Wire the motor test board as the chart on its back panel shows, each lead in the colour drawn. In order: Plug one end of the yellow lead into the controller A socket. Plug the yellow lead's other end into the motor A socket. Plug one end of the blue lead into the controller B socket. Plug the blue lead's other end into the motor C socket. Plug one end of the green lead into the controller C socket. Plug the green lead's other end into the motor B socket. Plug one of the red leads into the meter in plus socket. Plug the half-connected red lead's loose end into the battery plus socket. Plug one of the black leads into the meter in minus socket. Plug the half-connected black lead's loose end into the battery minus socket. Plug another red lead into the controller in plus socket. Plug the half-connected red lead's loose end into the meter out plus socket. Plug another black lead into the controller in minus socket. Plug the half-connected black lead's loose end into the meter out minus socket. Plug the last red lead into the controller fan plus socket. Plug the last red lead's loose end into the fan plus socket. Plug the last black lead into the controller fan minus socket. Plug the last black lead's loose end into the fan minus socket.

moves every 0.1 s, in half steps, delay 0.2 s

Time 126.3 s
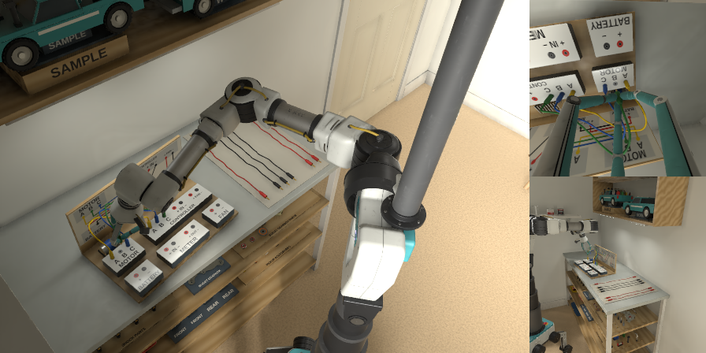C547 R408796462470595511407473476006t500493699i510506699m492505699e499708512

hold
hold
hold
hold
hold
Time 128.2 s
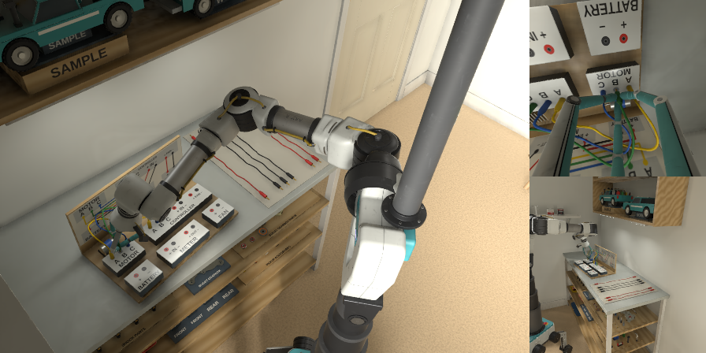C547 R407806463469595510407472476006t500493699i510505699m492505699e499712511

R500498500496500490500t500514494i480489491m518489491
R498498502493500478500t500518492i475486488m523486488
R494496504491500468500t500519492i474485487m524486488
R494496502489500464500
R494498502489500464500
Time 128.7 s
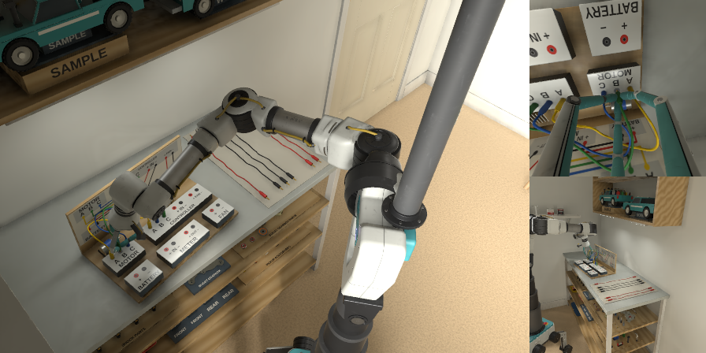C547 R407806463481598506404483477005t500494698i510506699m493505698e496712507

R496500500489500466500
R500504500493500476500
R504508498
R506514498
R506518498
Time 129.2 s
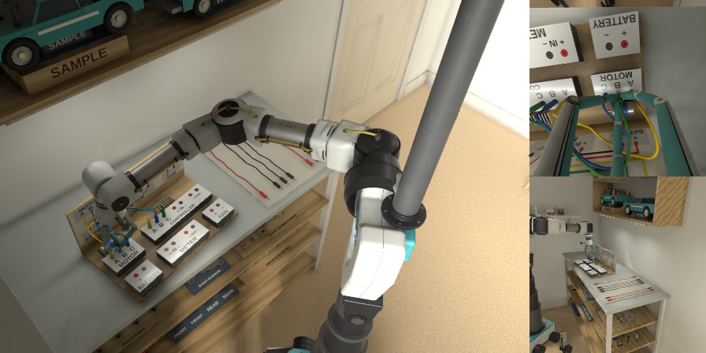C547 R406807463500600500403500477004t500494698i510506699m493504698e491712497

R506520500
R506522498
R508522498
R508526498
R508530500
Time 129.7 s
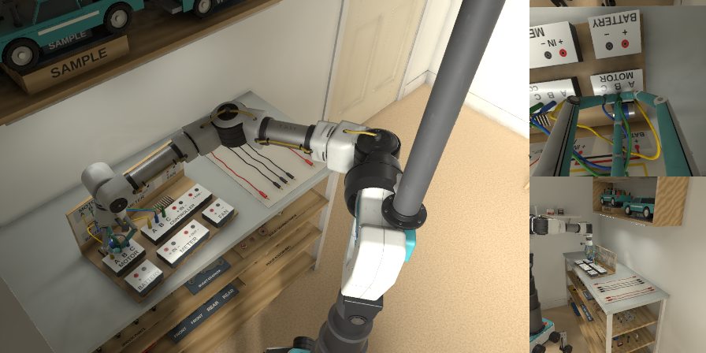C547 R407809463499600500403499477004t500494698i510506699m493504698e491714496

R508532500
hold
hold
R506516498i475485489m523487490
R504508498t500510496i481488492m516491493e498498496
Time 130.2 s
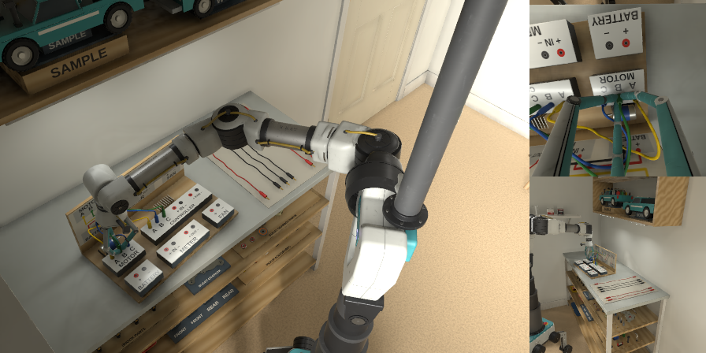C547 R407810464499600500403499477004t500494697i510507698m493504698e491715496

R502498498t500498500i494496498m503499499
R506486498500500500500t500490502i503501501m494504502
R522464495t500489502i505502501m493505502
R544440494i505502501m493505502
R575426487m495503501
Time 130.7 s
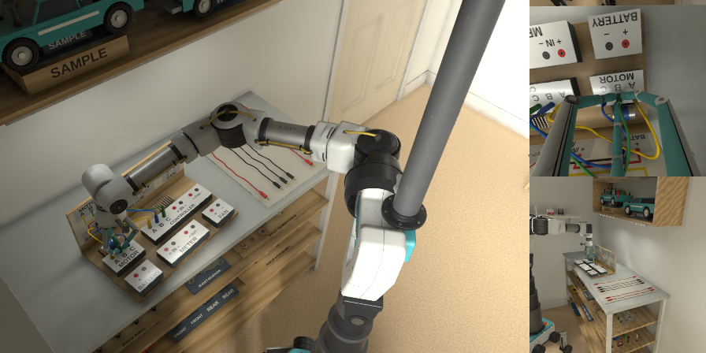C547 R407809463500600500403500477016t500485699i512508699m488507699e491713497

R599426486500502500500t500501500i501500500m497501500e543454582
R614430496496508494500t500501500e553456586
R618430513492516490500m501499500e561460586
R615434533491522486500i499500500m502498500e569466587
R612436546489528482500
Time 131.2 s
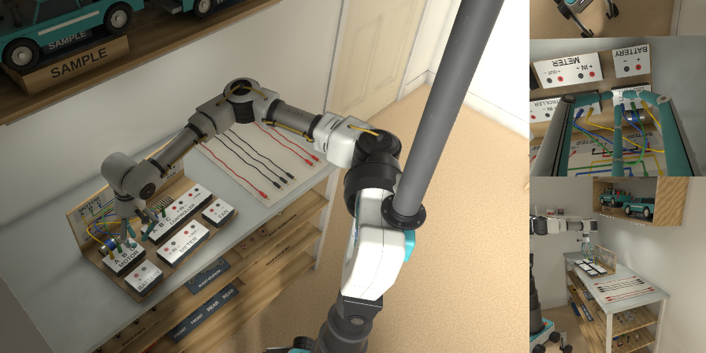C547 R427794462501600498402500481023t500483700i515508699m483510700e501703515

R612446558487530477500
R611456566487534475500
R611472572487534473500
R611484576487536471500
R611494580487536471500e596500564
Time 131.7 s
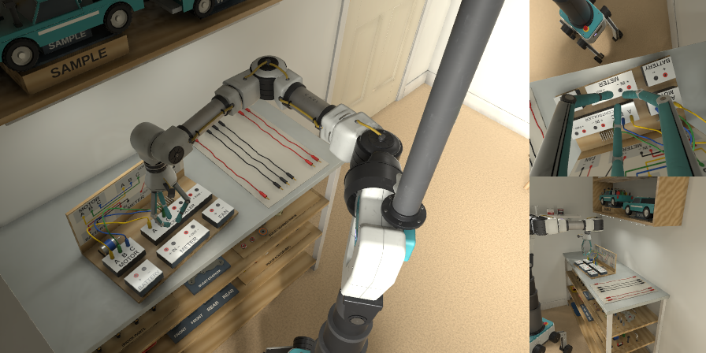C547 R451783474513598488401514502020t500483700i514508699m485508700e519699533

R609500582489536472500e594502556
R607508584491536472500e594506550
R603514588491536470500e592508544
R598522592491534470500
R592528598491532470500
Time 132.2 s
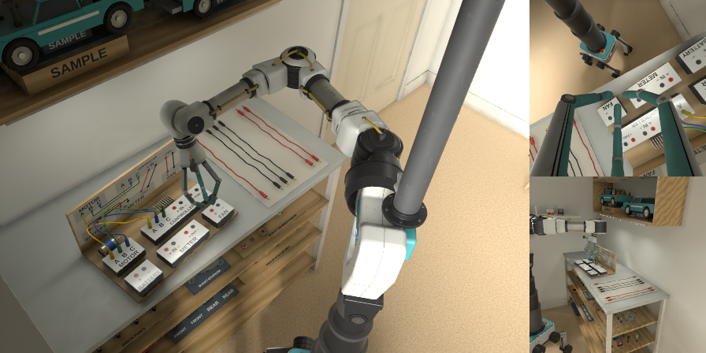C547 R476784491528592474410534526020t500483700i514508699m485508700e539700545

R586536601493530472500
R580542603495528472500
R572548607497526472500
R566552609497524472500
R564558609499524472500e506516500
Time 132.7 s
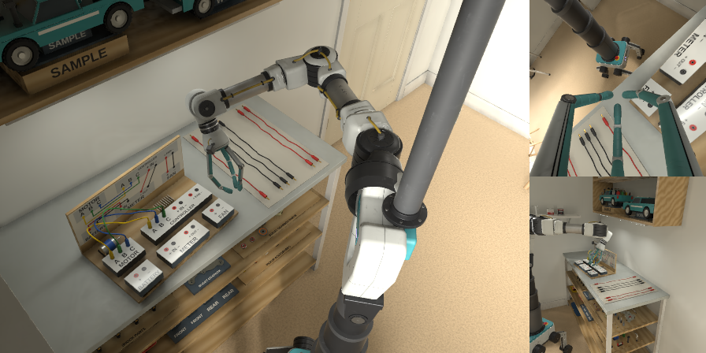C547 R494791513539583461427554542020t500483700i514508699m485508700e554703550

R562562607499524474500
R554570594499520478500
R545582578499516482500
R530578549500510488500
R515566525
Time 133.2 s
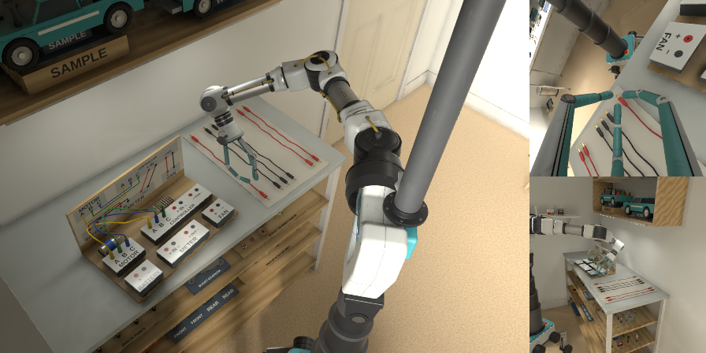C547 R507805534546574451446567551020t500483700i514508699m485508700e554708549

R508538504
R504516498
hold
hold
hold
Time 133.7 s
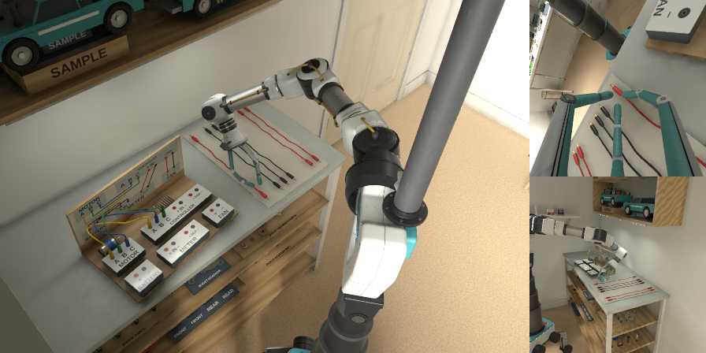C547 R509814537547573451449568553020t500483700i514508699m485508700e550712548

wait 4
R500496496
hold
hold
R510506488500498500500
R521518479
R529528471
R531532469500498500500
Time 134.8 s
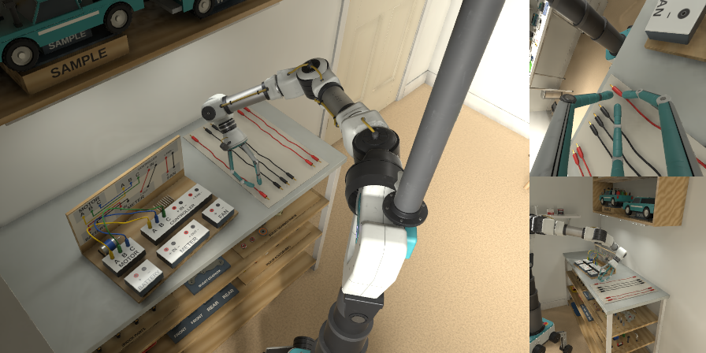C547 R509815536547573451449568553020t500483700i514508699m485508700e551712548

R525528473
R519524479
hold
hold
R504502496i501502501m500502500
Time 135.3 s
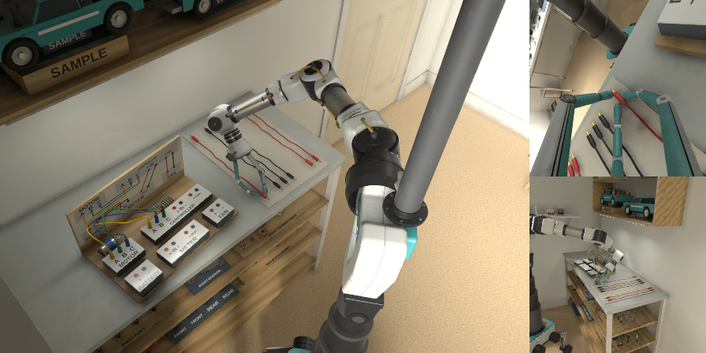C547 R515821531548573452448568552019t500483700i514507699m485507699e553714548

Rm500503500
Ri502503501
Rm500504501
Rt500506500i489496499m509497501
Ri482492493m519493493
Rm517494493
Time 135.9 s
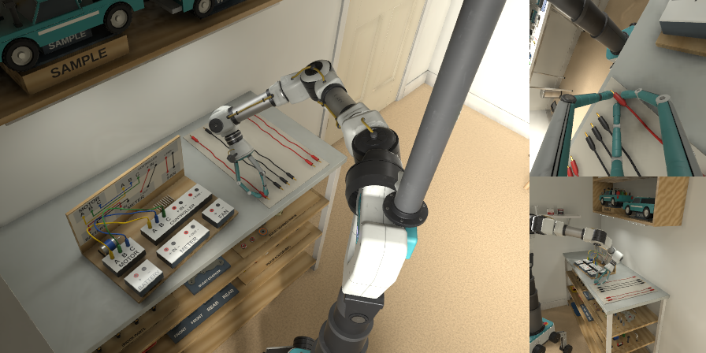C547 R515821531548573452448568552018t500484700i514506699m485506699e553714548

Rm515497493
Ri486498495m513499495
Rt500503499
hold
Rt500504499
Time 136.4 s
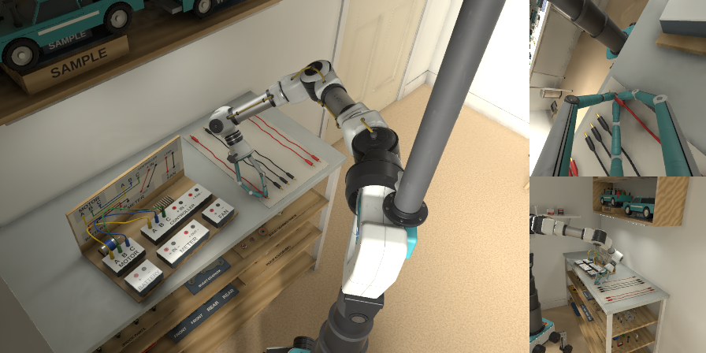C547 R515822531548573452448568552008t500488700i509502697m490502698e553714548

Rm514498495
hold
hold
R513486486504500504500
R525478475510500508500
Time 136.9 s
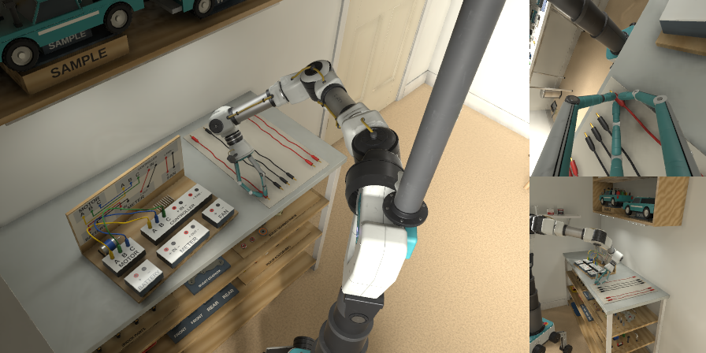C547 R515822531548573452448568552007t500490699i508503697m489502698e553714548

R542476462517500515500
R550482452523500523500
R556490446527500527500
R556492442529502531500
R558494440531502531500
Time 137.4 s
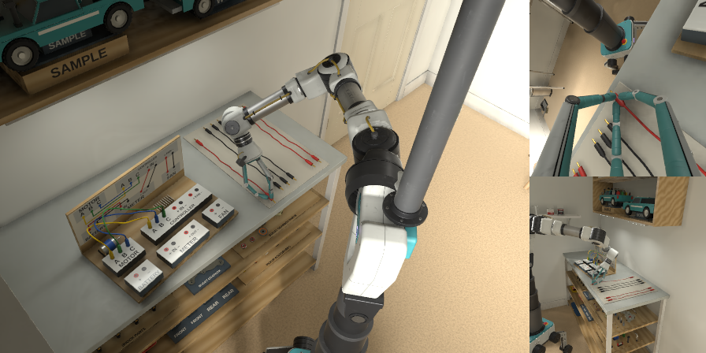C547 R522820525539584462441555560007t500490699i508503697m489503698e571708552

R556496440531502533500e614478494
R554504444531500531500e601482488
R546514450529502531500e583488487
R536530459527502529500
R525546471525502527500
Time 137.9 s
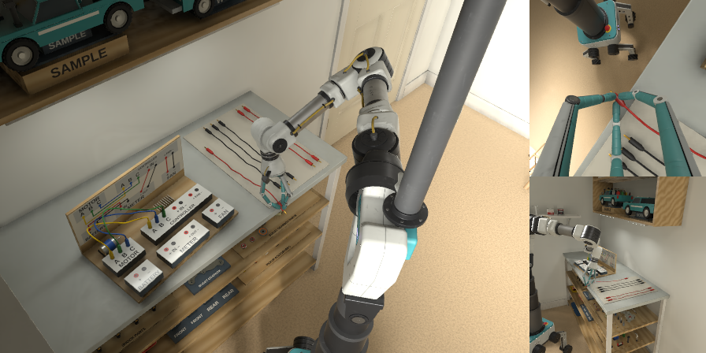C547 R532821515518597483433525570007t500490699i508503697m489503698e594703551

R519560479523500525500
R515564483523500525500
R511558484519500523500
R509544486515500519500
R504526492
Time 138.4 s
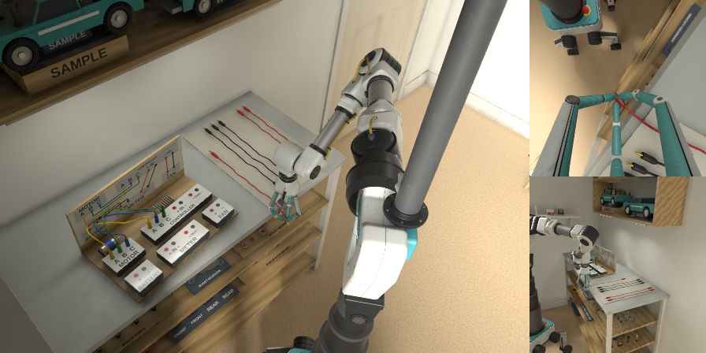C547 R535834511499600502431498573007t500490699i508503697m489503698e595705551

R502512496506498506500
R502502498
hold
hold
R500498498
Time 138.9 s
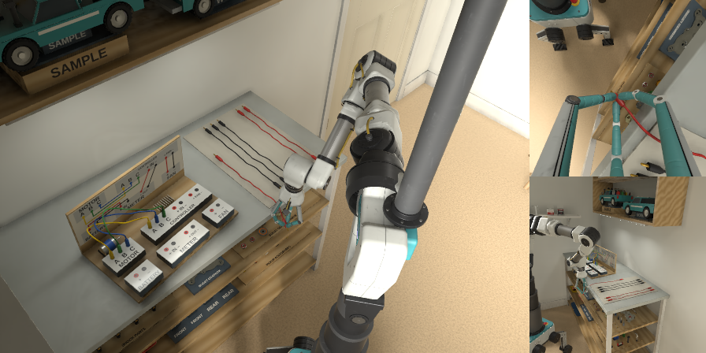C547 R535837511495600505431493572007t500490699i508503697m489503698e593706551

hold
hold
R498500498
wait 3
R502496498t500499500i490498496m511498496
R500496498502500498500i497499499m504499499
R498496498506500492500i501500500m499500500
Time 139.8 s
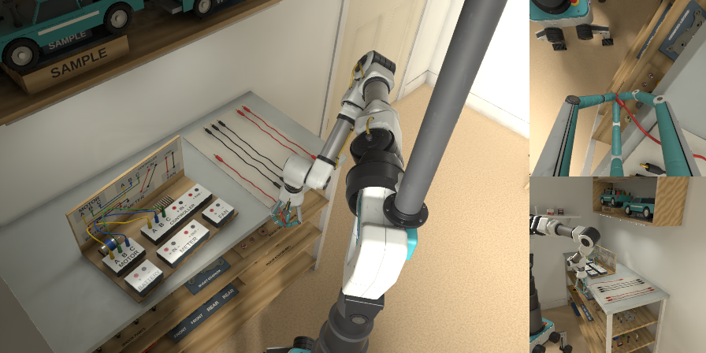C547 R535837511495600505431493572007t500490699i508503697m489503698e593706551

R494498496511502486500t500499500i501501500m499501500
R492500496517502481500t500498500i501502500m498502500
R492500494521502477500t500497500i501502500
R492500496521500475500t500493500i505503500m495504500
R492498496519500479500t500490500i508506501m492507501
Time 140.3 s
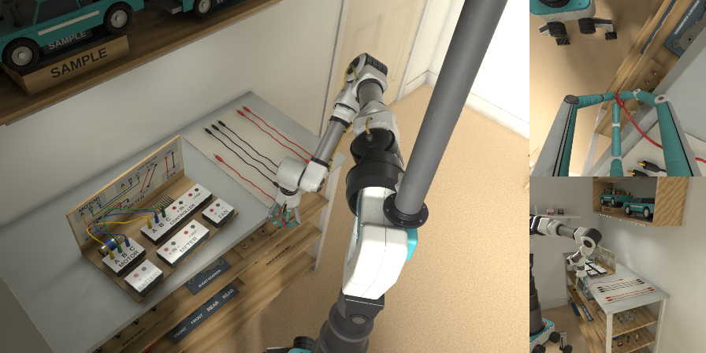C547 R534837511505599513431494572012t500487699i511505698m487504698e583711552

R496498496513500484500m494506501
Ri504504501m498504501
Ri502502501
R500498498
hold
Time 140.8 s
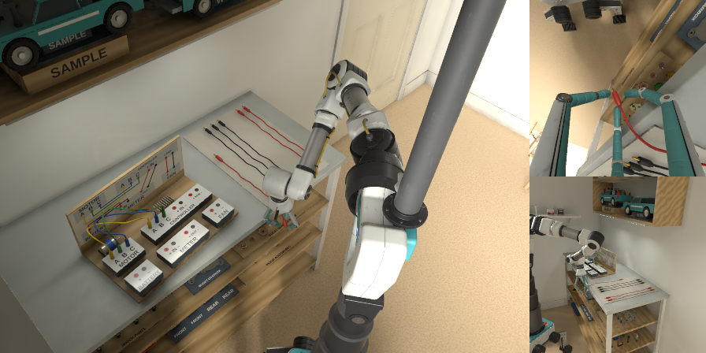C547 R534837511515596522430495571031t500477700i519511699m481511699e573715551

hold
R502496500t500505500i496498500m504498500
R502496502
Rt500505500i496498500m504498500
R502498500t500505500i496498500m504498500
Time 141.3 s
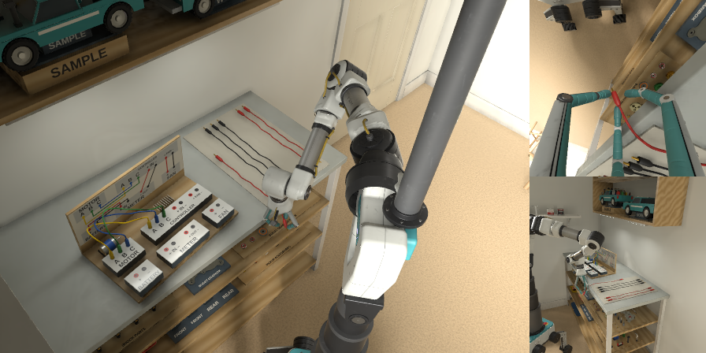C547 R534837512515596522430495571025t500481699i516510699m484510699e573715551

Rt500505500i496498500m504498500
Rt500505500i496498500m504498500
Rt500505500i496498500m504498500
Rt500505500i496498500m504498500
Rt500505500i496497500m504497500
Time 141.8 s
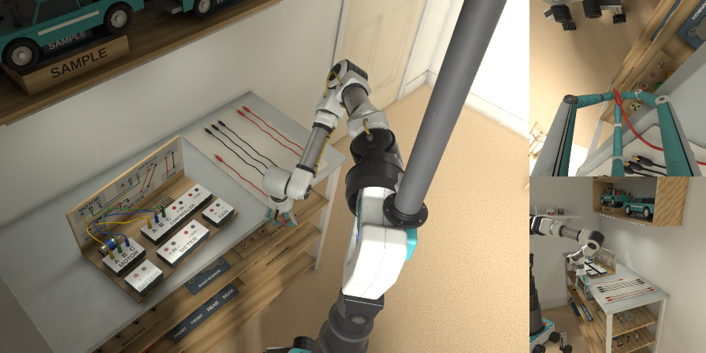C547 R534837512515596522430495571012t500488700i511507699m489507699e574715551

Rt500503499i497498499m503498499
Rt500507497i491494496m509494496
Rt500512495i485491493m515491493
Rt500513495i484491493m516490493
Rt500512495
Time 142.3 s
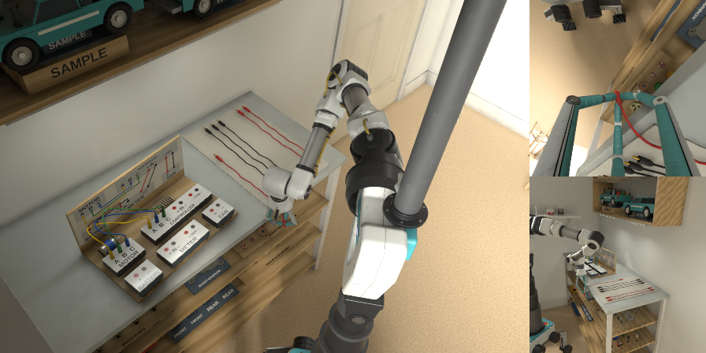C547 R534837512515596522430495571007t500491699i509505699m491506699e574715551

hold
hold
Rm516490493
hold
hold
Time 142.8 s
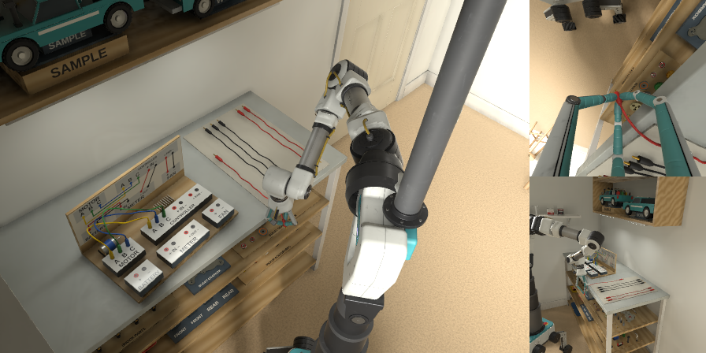C547 R534837512515596522430495571006t500492699i509505699m491506699e574715551

hold
R504482494498502496500
R506466490496504490500
R506438490493506482500
R502418494491506474500
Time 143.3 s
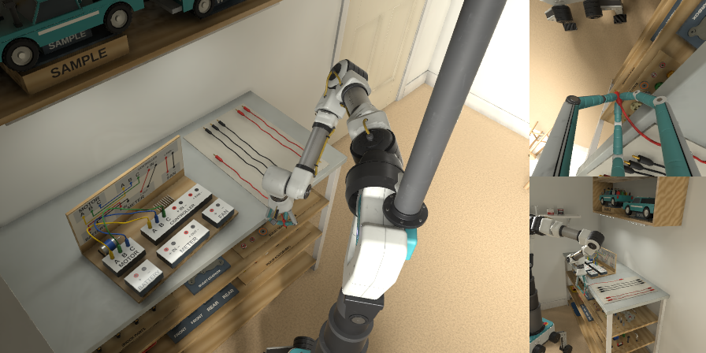C547 R535835511517596520431497572006t500492699i509505699m491506699e574714551

R492398508485502477500
R479388519483496483500
R467384537480486497500
R458384546482478507500
R452386554485474517500t500510496i484492493m517491492
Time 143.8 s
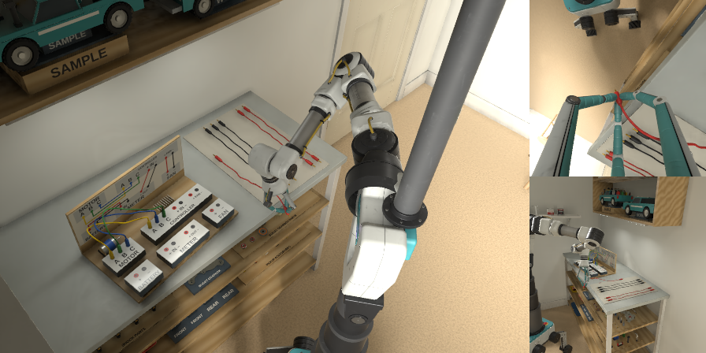C547 R533815513529595511431514571006t500492699i509505699m491506699e580707552

R450386556489472522500
R450386556493472524500
R450386556497470524500
R450386556499470522500
R450386554499472518500
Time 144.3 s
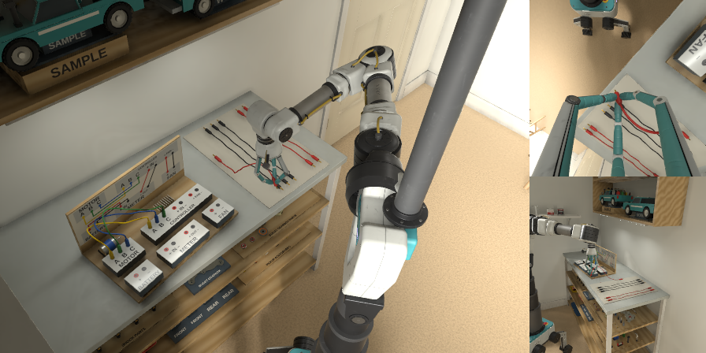C547 R521791525513599507416507554006t500492698i509505699m491506699e596701551

R446386552497472514500
R444386548494472508500
R439384534492470506500
R433384515494468506500
R430386489498466506500
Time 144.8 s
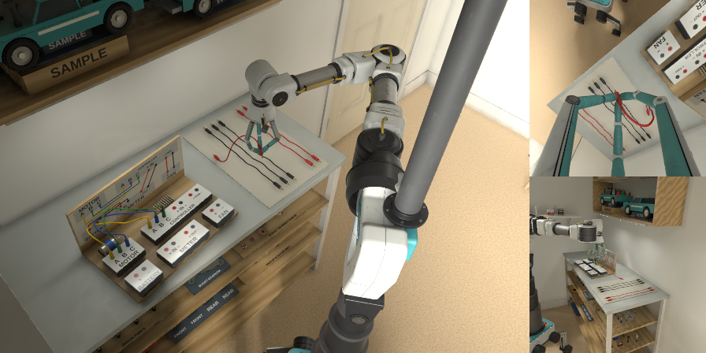C547 R507765537501600504405500533006t500492698i509505699m491506699e597699550

R429390465500464508500
R430398441504462508500
R431408425506462508500t500510497i483493493m516491493
R431418413508462508500
R432426405506464508500
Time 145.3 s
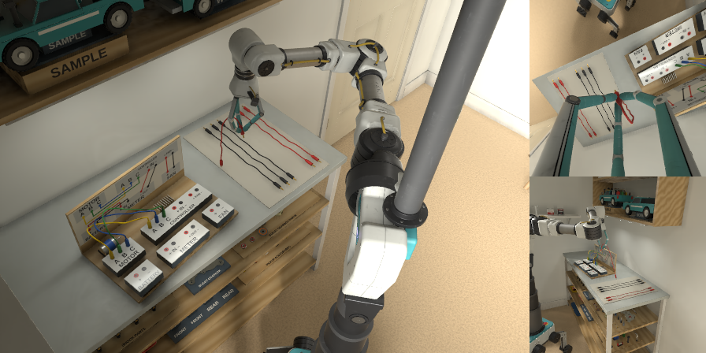C547 R492745530495600504401495509006t500492698i509505699m491506699e580697552

R432434397506464508500e408458488
R432444393506464506500
R432454389504464506500
R434466385502464506500
R437476381502464506500
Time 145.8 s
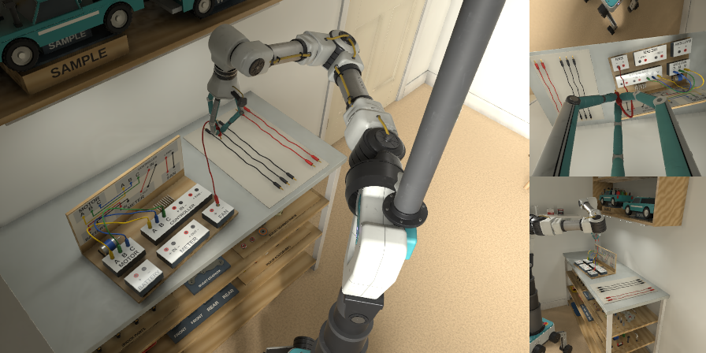C547 R477732509489599507402490481006t500492699i508506699m491506699e558689550

R443484376502466506500e409478466
R453492372502466504500e415478465
R467498369500466502500
R483500365500464502500
R499502362498464502500
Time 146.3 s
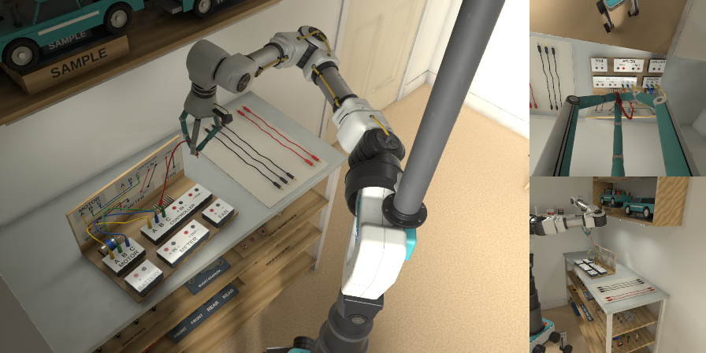C547 R464729483484599504411488457006t500492699i508506699m491506699e537683542

R513504362498464502500
R525506365498464502500e442486458
R535512367500466500500
R541518370500466500500
R543536378500464498500
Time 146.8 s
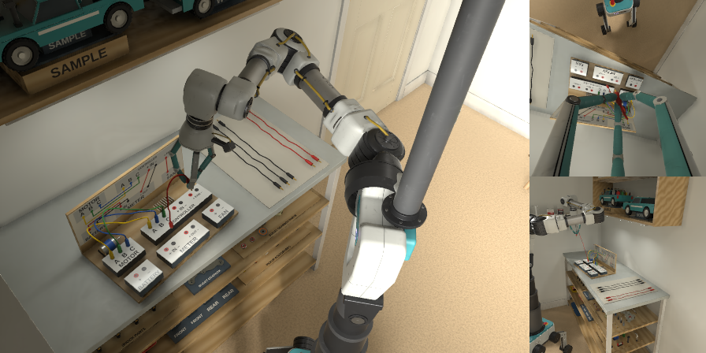C547 R466730454483599500425487435006t500492699i508506699m491506699e521680532

R540558387502464496500
R533586411504464494500
R525608433506466492500
R516622461506470492500e469560479
R509630480506476490500
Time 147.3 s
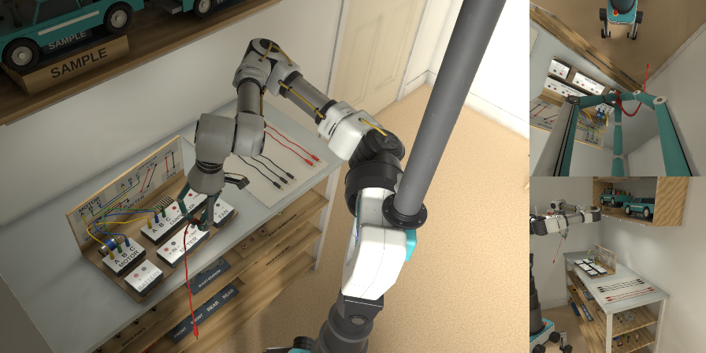C547 R473744432486599499444491418006t500492699i508506699m491506699e507684520

R500632500506478492500
R491632514506480494500
R477624531502480498500
R464614547496482502500
R447596564490484508500
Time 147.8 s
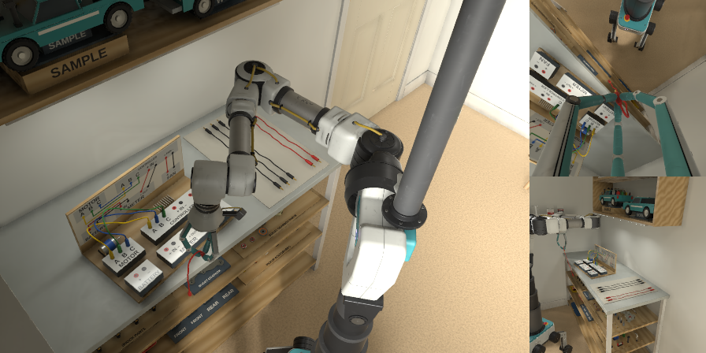C547 R472775433492600501460498408006t500492699i508506699m491506699e504699519

R433578579484486511500
R420556589479490515500
R414540597477492517500e589522570
R412532597475492517500e586516561
R414532593475494517500e574514549
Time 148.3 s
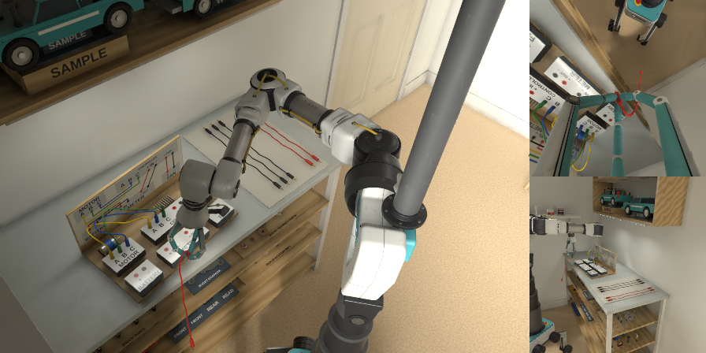C547 R458789448486598488468484406006t500492699i508506699m491506699e519710532

R425540579481496515500m517492493
R439550564488496512500
R458552542
R473546527
R487530514
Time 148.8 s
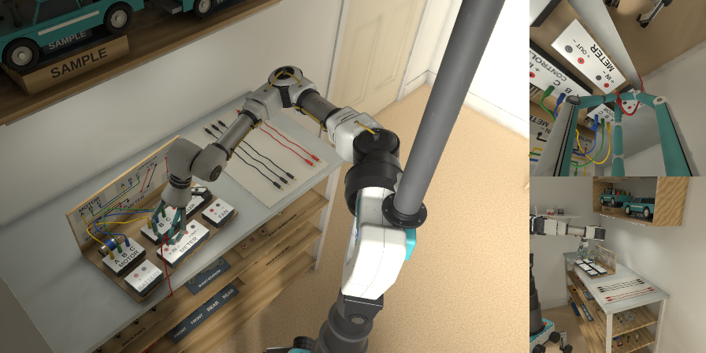C547 R442798464478594475474470408006t500492699i508506699m491506699e529714538

hold
hold
hold
hold
hold
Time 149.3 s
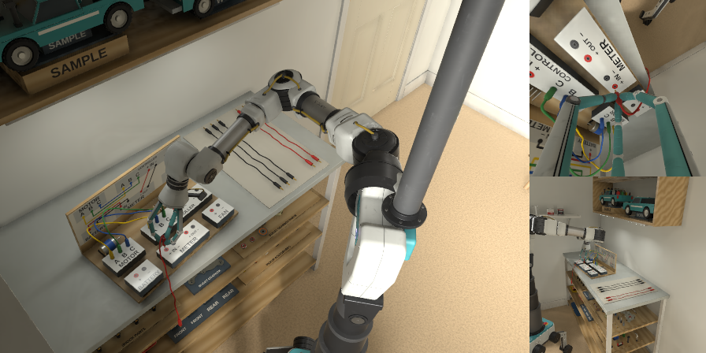C547 R440803466477594475474469408006t500492699i508506699m491506699e529716538

hold
hold
hold
hold
Rt500509497i482493492
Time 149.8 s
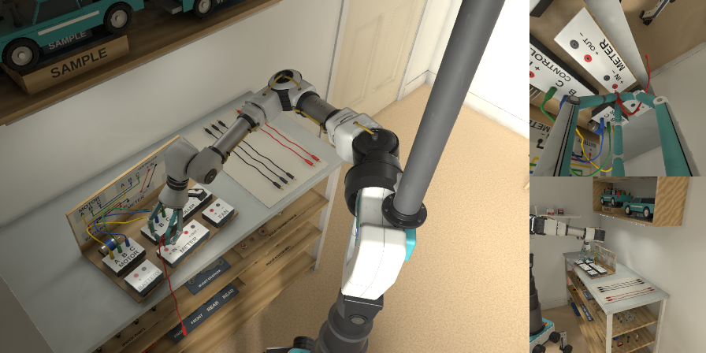C547 R440803466477594475474470408006t500492699i508506699m491506699e529716538

R502496496
hold
hold
hold
hold
